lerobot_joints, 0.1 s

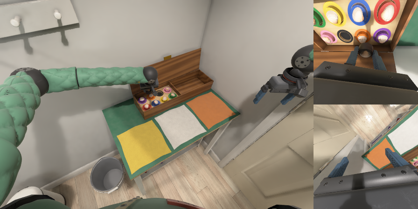R joints -26 142 -10 126 119 -32 28, 563 -480 343, 0 0 -100, 0 100 0, 110. L joints 71 32 -95 98 -132 76 -92, 819 81 138, 37 10 -92, -25 97 0, 40. Torso joints 838. Base. Head 2 50. Camera 141 0 812, 64 2 -77, 3 -100 0
{"right_j1.pos": -26.1, "right_j2.pos": 141.8, "right_j3.pos": -10.3, "right_j4.pos": 126.1, "right_j5.pos": 118.6, "right_j6.pos": -31.9, "right_j7.pos": 28.2, "right_grip.pos": 100, "left_j1.pos": 71.2, "left_j2.pos": 32.4, "left_j3.pos": -94.5, "left_j4.pos": 98.2, "left_j5.pos": -131.9, "left_j6.pos": 76.4, "left_j7.pos": -91.5, "left_grip.pos": 37, "t1.pos": 837.8, "forward.pos": 0.0, "left.pos": 0.0, "turn_left.pos": 0.0, "pan.pos": 2.0, "tilt.pos": 50.0}

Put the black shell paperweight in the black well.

{"right_j1.pos": -26.0, "right_j2.pos": 141.8, "right_j3.pos": -10.3, "right_j4.pos": 126.1, "right_j5.pos": 118.6, "right_j6.pos": -31.9, "right_j7.pos": 28.2, "right_grip.pos": 100, "left_j1.pos": 71.2, "left_j2.pos": 26.8, "left_j3.pos": -93.6, "left_j4.pos": 92.5, "left_j5.pos": -131.4, "left_j6.pos": 78.8, "left_j7.pos": -87.7, "left_grip.pos": 31, "t1.pos": 837.8, "forward.pos": 0.0, "left.pos": -0.1, "turn_left.pos": 0.0, "pan.pos": 2.0, "tilt.pos": 50.0}
